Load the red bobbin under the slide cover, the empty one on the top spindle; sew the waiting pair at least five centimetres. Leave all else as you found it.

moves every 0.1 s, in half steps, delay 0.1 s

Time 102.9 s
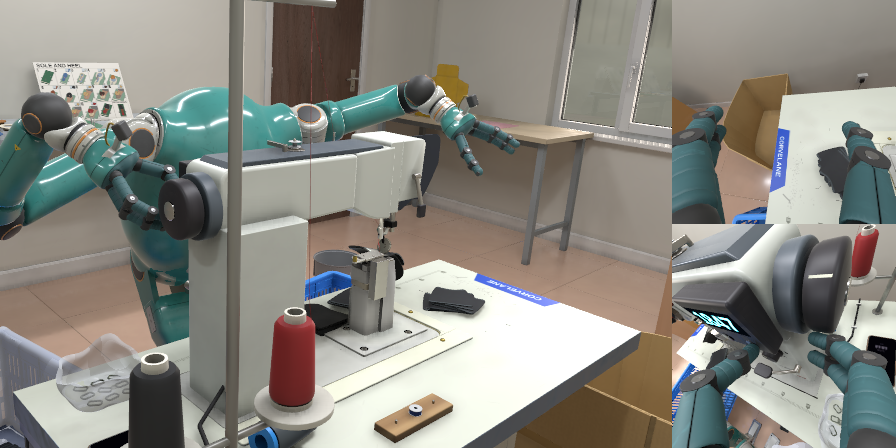C516 R442570496584553489470529409054t500463645i512534647m488534646e350591537 L592564614572554456436527429126t500575645i512426647m488426647e554543713

hold
hold
R505500493
R509500489
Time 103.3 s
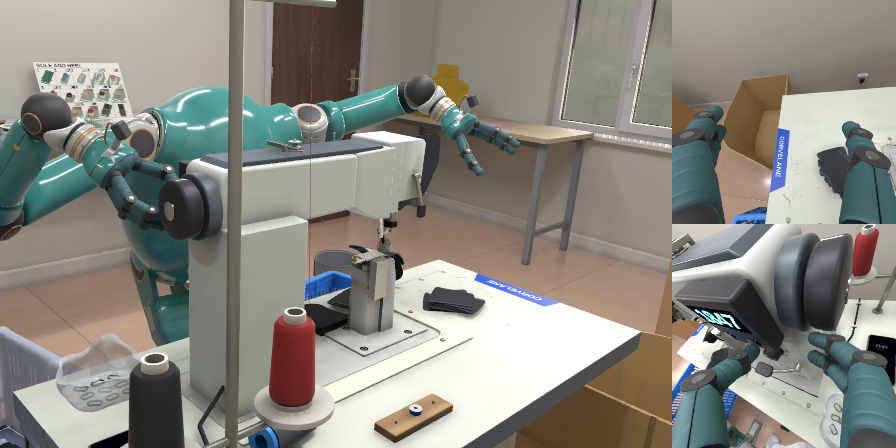C516 R441570497584552488470529409053t500464645i512534647m488534646e350591538 L592564613572554456436527429126t500575645i512426647m488426647e554543713

R503500499
R495500507
R495500507
R499500502
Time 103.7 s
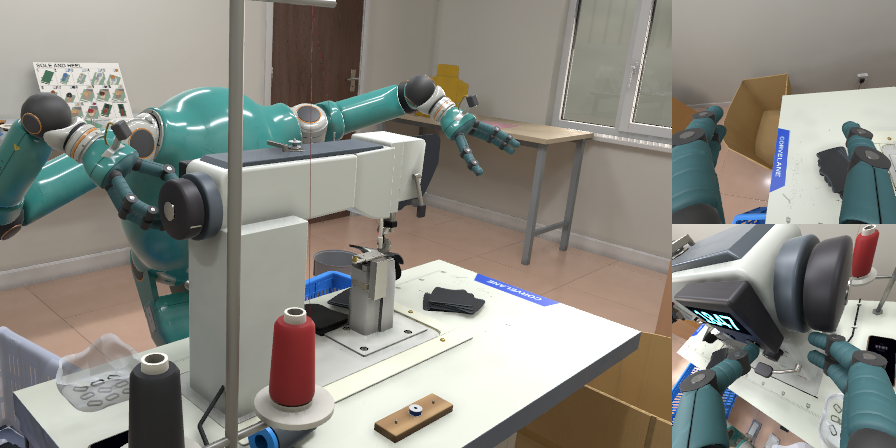C516 R441570497584552489470529409053t500464645i512534647m488534646e350591537 L592564613572554456436527429126t500575645i512426647m488426647e554543713

R505500493
R509500489
R503500497
R495500507
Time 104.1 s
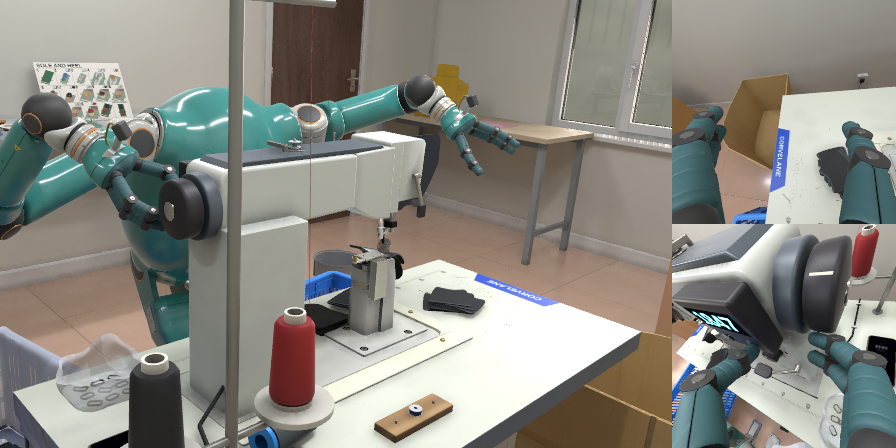C516 R442570496584553489470529409054t500463645i512534647m488534646e350591537 L592564614572554456436527429126t500575645i512426647m488426647e554543713

R495500507
R499500502
R505500493
R509500489
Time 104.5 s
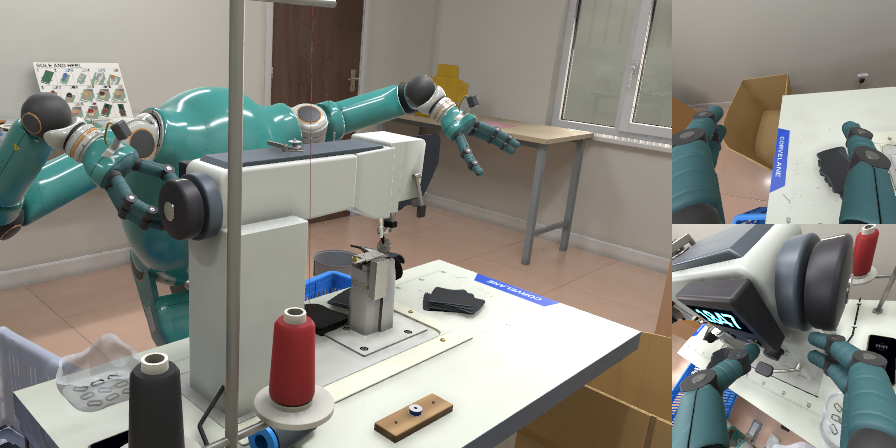C516 R441570497584552489470529409053t500464645i512534647m488534646e350591538 L592564614572554456436527429126t500575645i512426647m488426647e554543713

R502500496
R495500507
R495500507
R499500502
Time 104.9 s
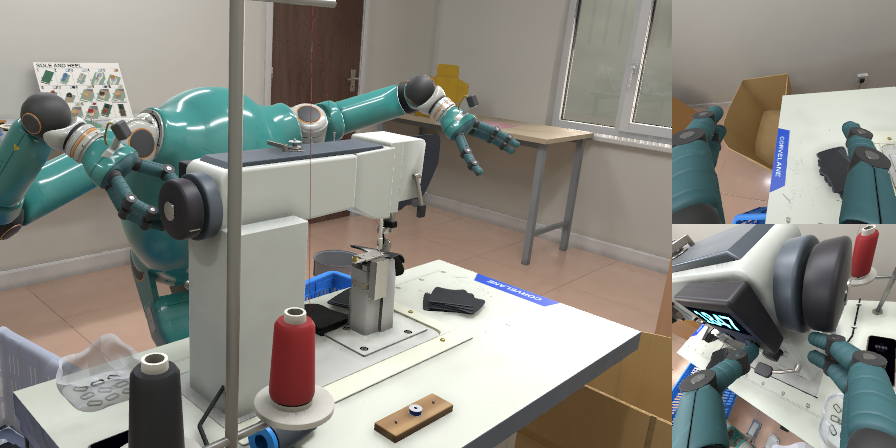C516 R441570497584552489470529409054t500464646i512534647m488534646e350591537 L592564613572554456436527429126t500575645i512426647m488426647e554543713

R505500493
R509500489
R503500497
R495500507
